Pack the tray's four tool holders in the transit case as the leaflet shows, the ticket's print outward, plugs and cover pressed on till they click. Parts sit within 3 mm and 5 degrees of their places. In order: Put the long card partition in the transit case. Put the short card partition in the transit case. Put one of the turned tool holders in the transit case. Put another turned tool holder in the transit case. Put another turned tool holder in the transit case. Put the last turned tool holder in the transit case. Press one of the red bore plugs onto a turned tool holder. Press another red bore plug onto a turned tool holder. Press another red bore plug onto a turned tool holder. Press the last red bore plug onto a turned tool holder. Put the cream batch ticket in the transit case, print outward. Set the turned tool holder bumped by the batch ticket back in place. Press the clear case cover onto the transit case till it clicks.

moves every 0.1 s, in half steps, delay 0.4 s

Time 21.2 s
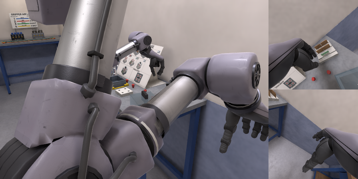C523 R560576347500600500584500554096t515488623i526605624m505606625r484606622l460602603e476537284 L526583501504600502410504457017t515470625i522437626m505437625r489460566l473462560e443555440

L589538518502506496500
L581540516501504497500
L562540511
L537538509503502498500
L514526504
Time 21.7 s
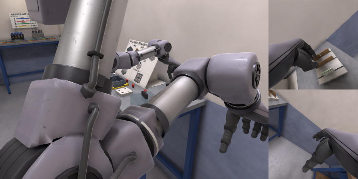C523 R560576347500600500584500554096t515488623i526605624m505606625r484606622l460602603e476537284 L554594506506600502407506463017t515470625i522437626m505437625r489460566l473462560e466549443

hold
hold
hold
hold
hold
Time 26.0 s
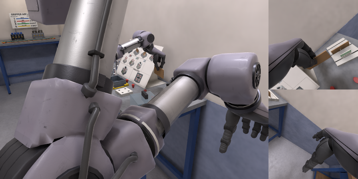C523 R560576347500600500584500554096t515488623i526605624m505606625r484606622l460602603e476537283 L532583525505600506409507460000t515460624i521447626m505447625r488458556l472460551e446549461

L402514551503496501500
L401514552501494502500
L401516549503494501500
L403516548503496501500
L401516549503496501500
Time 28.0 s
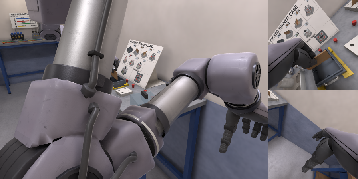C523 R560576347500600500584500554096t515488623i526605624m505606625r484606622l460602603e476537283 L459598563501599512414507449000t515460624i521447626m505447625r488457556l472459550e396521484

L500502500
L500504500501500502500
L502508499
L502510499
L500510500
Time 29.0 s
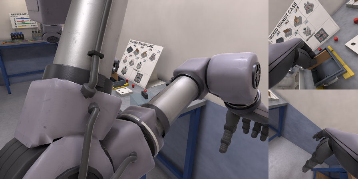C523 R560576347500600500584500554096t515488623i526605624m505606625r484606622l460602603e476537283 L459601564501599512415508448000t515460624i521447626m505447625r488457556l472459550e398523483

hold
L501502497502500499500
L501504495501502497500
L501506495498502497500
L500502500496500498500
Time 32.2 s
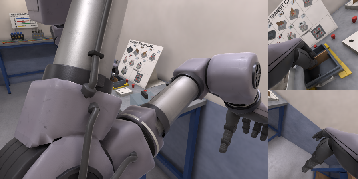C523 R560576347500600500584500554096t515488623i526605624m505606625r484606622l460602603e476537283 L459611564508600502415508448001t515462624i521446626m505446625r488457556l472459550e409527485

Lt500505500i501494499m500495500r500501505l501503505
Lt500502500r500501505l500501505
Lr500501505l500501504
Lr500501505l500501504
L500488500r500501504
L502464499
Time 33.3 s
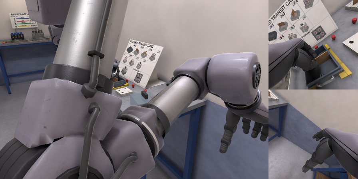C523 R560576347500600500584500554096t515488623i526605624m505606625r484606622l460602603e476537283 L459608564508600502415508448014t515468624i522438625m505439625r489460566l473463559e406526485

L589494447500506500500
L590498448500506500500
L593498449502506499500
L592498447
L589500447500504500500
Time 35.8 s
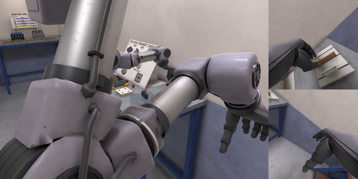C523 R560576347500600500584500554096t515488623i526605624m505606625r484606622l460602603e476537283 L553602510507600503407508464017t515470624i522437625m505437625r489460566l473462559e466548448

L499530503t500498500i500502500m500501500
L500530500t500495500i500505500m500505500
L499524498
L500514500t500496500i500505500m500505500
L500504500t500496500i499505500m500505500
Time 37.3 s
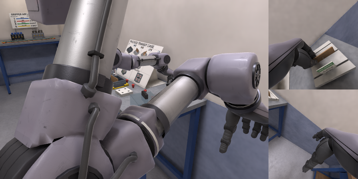C523 R560576347500600500584500554096t515488623i526605624m505606625r484606622l460602603e476537283 L553611510507600503407508465000t515461624i521447626m505446625r489460565l473462559e468547449

L499452498500502500500r500500497l500500498
L499442494501508502500r500499497l500500498
L498446488501516502500
L496452481501524502500r500499498l500499498
L495456475501532502500
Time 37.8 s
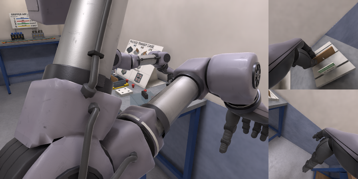C523 R560576347500600500584500554096t515488623i526605624m505606625r484606622l460602603e476537283 L553609510508600503407508465000t515460624i521447625m505447625r489460561l473462555e467547449

L495460471500536500500r500499498l500499498
L495466471500538500500
L495476471502538499500
L495482471502538499500r500499499l500499499
L494486469501540502500
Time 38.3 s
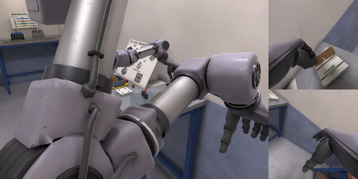C523 R560576347500600500584500554096t515488623i526605624m505606625r484606622l460602603e476537283 L552594506507600503401507485000t515460624i521447626m505448625r488459557l473462552e465548448

L494488469501540502500
L495488471502538499500
L495488471502538499500
L495488471502538499500
L495488471500538500500
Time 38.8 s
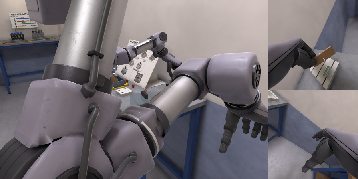C523 R560576347500600500584500554096t515488623i526605624m505606625r484606622l460602603e476537283 L550588498508600503402507516000t515460624i521447626m505448625r488457555l472461551e463548450

L494490469500538500500
L494488469501538497500
L494488469501538497500
L495488471500538500500
L496490472500536500500
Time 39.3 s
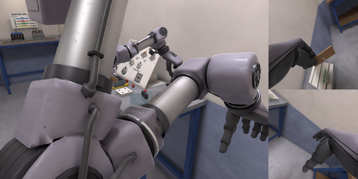C523 R560576347500600500584500554096t515488623i526605624m505606625r484606622l460602603e476537283 L549585490510600502414507550000t515460624i521447626m505448625r488457555l472460551e464548452

L494490473502536499500
L493492476502530499500
L496492481499522498500
L500496491500514500500
hold
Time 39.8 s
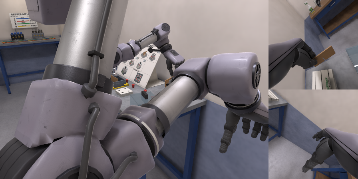C523 R560576347500600500584500554096t515488623i526605624m505606625r484606622l460602603e476537283 L547582482512599500436507577000t515460624i521447626m505448625r488457555l472460551e468546452

L500500500498500501500
hold
hold
B500501500
B499505500
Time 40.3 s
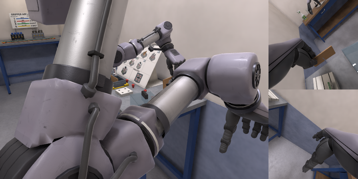C523 R560576347500600500584500554096t515488623i526605624m505606625r484606622l460602603e476537283 L546581478512599499451507587000t515460624i521447626m505448625r488457555l472460551e471545451

B498512500
B496521501
B495530501
B493538501
B491545501
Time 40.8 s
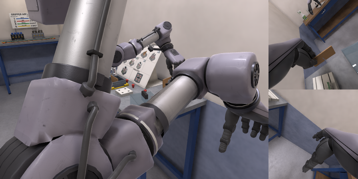C523 R559576348500600500584500554096t515488623i526605624m505606625r484606622l460602603e476537284 L545581479512599498451508587000t515460624i521447626m505448625r488457555l472460551e470545452

L498500501 B490552501
B489558501
B488562502
B488566502
B487569502
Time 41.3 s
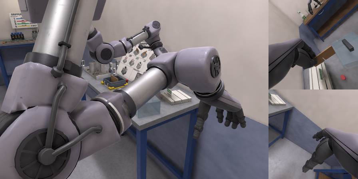C523 R546576362500600500584500554096t515488623i526605624m505606625r484606622l460602603e465537296 L532581493512599498450508586000t515460624i521447626m505448625r488457555l472460551e458545465

B487569502
B487569502
B487569502
B487568502
B488566501
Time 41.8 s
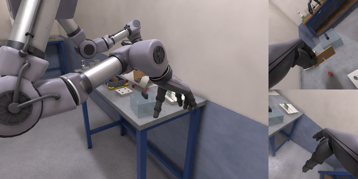C523 R522576389500600500584500554096t515488623i526605624m505606625r484606622l460602603e441537321 L507580520512599498450508586000t515460624i521447626m505448625r488457555l472460551e434545490

B489561501
B490554501
B490549502
B492542501
B493535501
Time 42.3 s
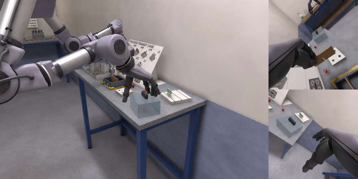C523 R496576416500600500584500555096t515488623i526605624m505606625r484606622l460602603e416537349 L480581547512599499449507586000t515460624i521447626m505448625r488457555l472460551e408545517

B495526501
B497518501
B499509500
hold
hold
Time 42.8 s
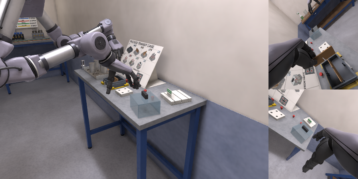C523 R480576433500600500583500555096t515488623i526605624m505606625r484606622l460602603e399537367 L464581564512599498449508586000t515460624i521447626m505448625r488457555l472460551e390545535

hold
hold
hold
hold
L503516501
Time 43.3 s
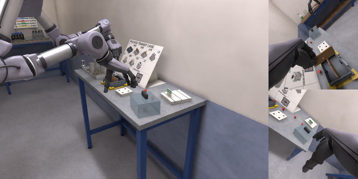C523 R478576436500600500583500555096t515488623i526605624m505606625r484606622l460602603e396537370 L462581566512599498449508586000t515460624i521447626m505448625r488457555l472460551e387545538

L504534502
L505548501500502500500
L504554502
L504550502
L503538501
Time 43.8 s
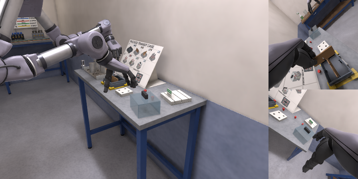C523 R478576436500600500583500555096t515488623i526605624m505606625r484606622l460602603e396537370 L462582567512599498449508586000t515460624i521447626m505448625r488457555l472460551e387545538

L503520501
L500506500
hold
hold
hold
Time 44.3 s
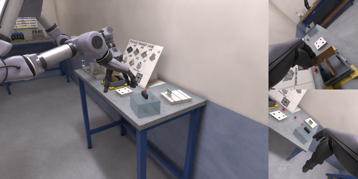C523 R478576436500600500583500555096t515488623i526605624m505606625r484606622l460602603e396537370 L463595567512599498450508586000t515460624i521447626m505448625r488457555l472460551e388545538

hold
L502500499
Lt501487495i499509496m500505497l500499500
L502498499
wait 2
L501506502504502502500
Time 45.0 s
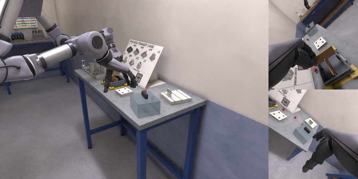C523 R478576436500600500583500555096t515488623i526605624m505606625r484606622l460602603e396537370 L463595567512599498450508586000t515460624i521447626m505448625r488457555l472460551e388545538

L501510502506502503500
L503512501
L500512500
L503510501502500499500
L503508501
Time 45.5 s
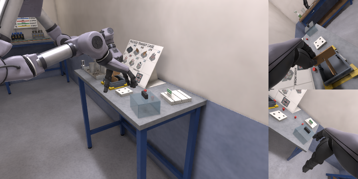C523 R478576436500600500583500555096t515488623i526605624m505606625r484606622l460602603e396537370 L463596567511599500450506587000t515460624i521447625m505447625r488457555l472459551e388544538

hold
hold
hold
L501504502499498498500
L501506502501496497500
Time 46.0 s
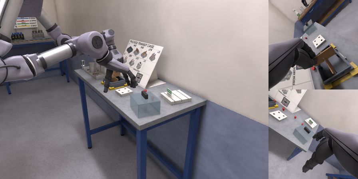C523 R478576436500600500583500555096t515488623i526605624m505606625r484606622l460602603e396537370 L464598567511599502450504587000t515460624i521447625m505447625r488457555l472459551e389544537

L498508501501498497500
L499508498
L500508500
L500508500502500499500
hold
hold
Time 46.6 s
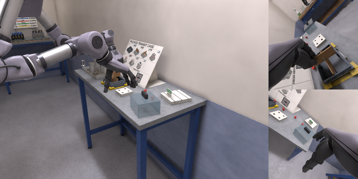C523 R478576436500600500583500555096t515488623i526605624m505606625r484606622l460602603e396537370 L464599568512599502449504586000t515460624i521447625m505447625r488457555l472459551e389545537

hold
L496502498502500499500
L495506496502502499500
L495506496501502502500
L500504500500500504500
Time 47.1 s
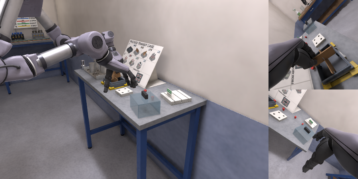C523 R478576436500600500583500555096t515488623i526605624m505606625r484606622l460602603e396537370 L464601568513599503449504586000t515460624i521447625m505447625r488457555l472459551e388545537

L501506502497500506500
L504506502495500507500
L505506504495500507500
L504506502495500507500
L502504503497500506500
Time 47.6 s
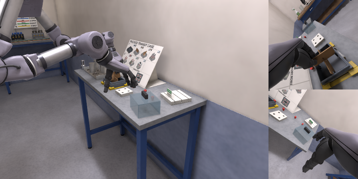C523 R478576436500600500583500555096t515488623i526605624m505606625r484606622l460602603e396537370 L463602567512599503450503586000t515460624i521447625m505447625r488457555l472459551e388545536

hold
L500500500
hold
L500502500
L504510502499500507500
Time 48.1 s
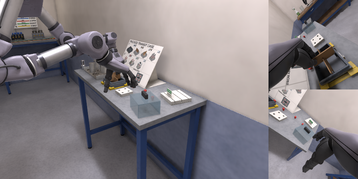C523 R478576436500600500583500555096t515488623i526605624m505606625r484606622l460602603e396537370 L464604568505600499450504586000t515460624i521447625m505447625r488457555l472459551e393542539

L505520501500500512500
L504530500
L500534500
L498526501
L501518502500500500500
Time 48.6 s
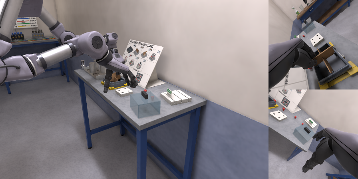C523 R478576436500600500583500555096t515488623i526605624m505606625r484606622l460602603e396537370 L464605568502600499449502586000t515460624i521447625m505447625r488457555l472459551e394541540

hold
hold
hold
Lt502487496m500504498
Lt501494498i500504498m500502499
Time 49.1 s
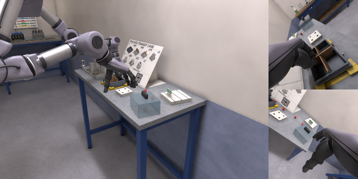C523 R478576436500600500583500555096t515488623i526605624m505606625r484606622l460602603e396537370 L465612568500600498449501586000t515460624i521447625m505447625r488457555l472459551e399537542

Lt500501500i500499500m500501500
Lm500499500
Lt500501500
Li500499500m500499500
Lt500501500i500498500m500498500
Lt500506500i501494500m500494500r500501501l500500501
Lt500507500i501494500m500494500r500501505l500501504
Lt500505500m500495500r500503506l501503505
Lt500501500r500503507l501502506
L498486501r500501505l500502505
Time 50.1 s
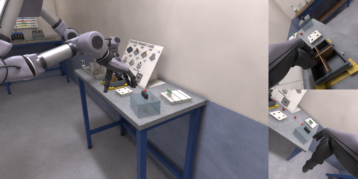C523 R478576436500600500583500555096t515488623i526605624m505606625r484606622l460602603e396537370 L465612568500600499449501586002t515463624i521445625m505445625r488457555l472459551e399537542

L497462502i500499500m500499500r500500504
L488450511500494500500t500503500i500496500m500496500r500499503
L477456525500486500500t500507500i501493500m500492500r500500502l500500501
L459466542499478503500t500510500i501490500m500490500
L444476559498472501500t500512500i501489500m500489500
